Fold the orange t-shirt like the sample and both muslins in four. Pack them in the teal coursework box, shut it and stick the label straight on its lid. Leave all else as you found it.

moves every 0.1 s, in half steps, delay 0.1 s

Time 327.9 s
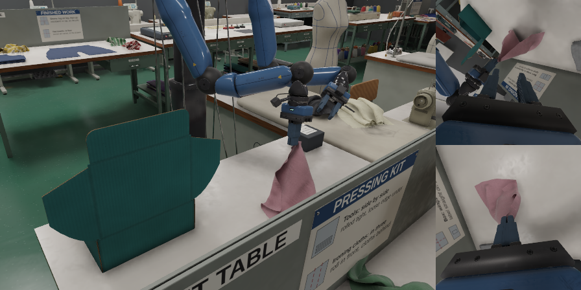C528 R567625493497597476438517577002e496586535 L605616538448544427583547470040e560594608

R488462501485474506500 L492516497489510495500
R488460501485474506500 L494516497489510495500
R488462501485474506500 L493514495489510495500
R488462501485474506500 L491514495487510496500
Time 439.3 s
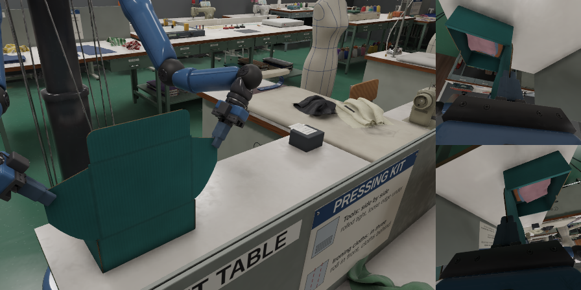C528 R413614396557577530454500589002e353580454 L501614464457577452574500433002e462581539

R491500525500536500500 L476500515500464500500
R493500527500536500500 L475500513500464500500
R496500529500536502500 L475500511500464500500
R498500529500536502500 L473500509502464500500
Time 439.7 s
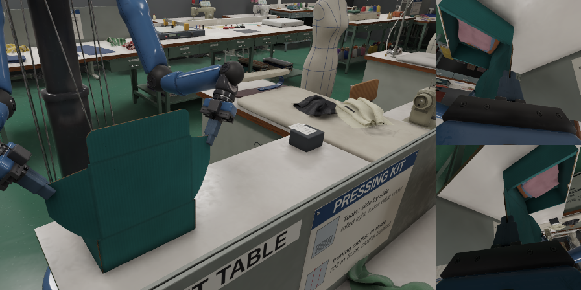C528 R411614402563576513479500598002e348588467 L496614468471576442589500455002e450589547

R498500529500536500500 L473500507502464500500
R501500528500536500500 L473500507500464500500
R503500528500536500500 L472500505500464500500
R503500528500534500500 L472500501500464500500
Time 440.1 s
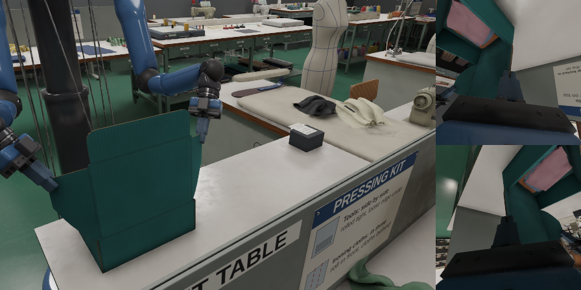C528 R411614408564576495507500600002e344593481 L490614470489576437598500482002e438594555

R505500528500534500500 L472500500500466500500
R509500527500536500500 L472500500500466500500
R511500527502536500500 L471500498500464500500
R511500527502534500500 L473500495500464500500
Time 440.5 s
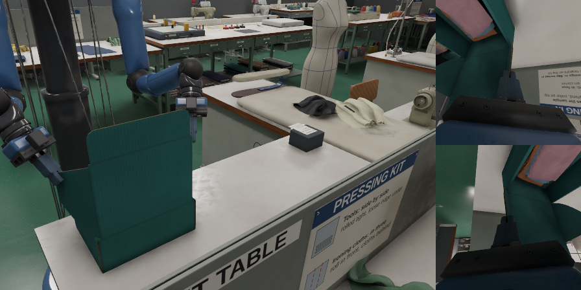C528 R412614414560576477535500594002e340596493 L484614470507576436599500510002e427596561

R513500525500534500500 L473500493500466502500
R515500524500534502500 L473500491500466502500
R517500522502534500500 L474500489500466500500
R517500520502534500500 L476500489500468500500
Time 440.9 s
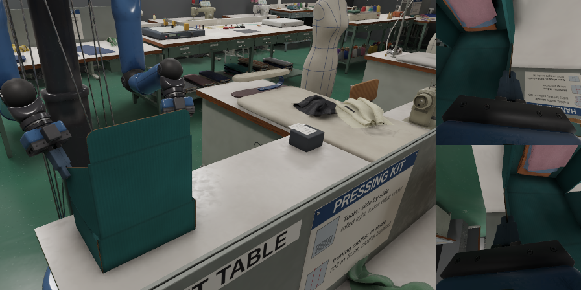C528 R414614419552576462559501581002e337596500 L478614469524576440593500537002e422596566

R518500518502530500500 L478500489500470502500
R518500516500528500500 L480500486500472500500
R516500514500526500500 L482500486500472500500
R513500510502522500500 L486500488500478500500
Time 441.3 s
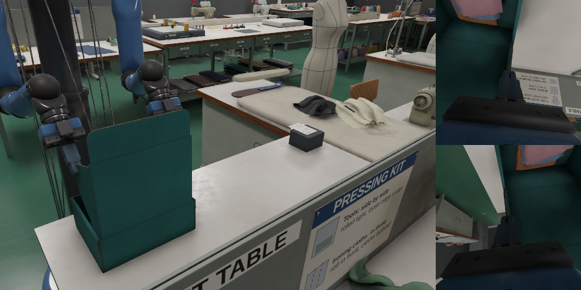C528 R418614423541576450577500563002e337596501 L474614466538576448581500559002e422596566

R513500508502518500500 L489500491500482500500
R511500507500514500500 L491500493500486500500
R507500505500508500500 L495500495500492500500
R504500501500504500500 L498500496500496500500
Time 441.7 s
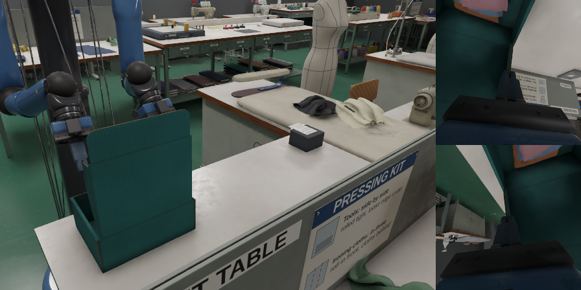C528 R421614425533576444586500551002e339596500 L471614464546576454571500571002e422596563

hold
R500500500
hold
hold
R497504504498500498500 L497502504498500498500
